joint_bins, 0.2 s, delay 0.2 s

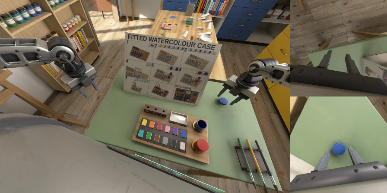R joints 83 35 -110 64 -85 66 -121, 540 -270 36, 0 0 -100, -51 -86 0, 58. L joints 67 90 -85 127 -101 76 -71, 300 360 112, 0 0 -100, 94 -34 0, 44. Torso joints 468. Base. Head 20 56. Camera 107 24 509, 53 19 -83, 34 -94 0

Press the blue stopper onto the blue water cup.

127 127 128 126 128 127 127 134 128 128 128 128 128 128 128 102 128 128 128 128 128 128
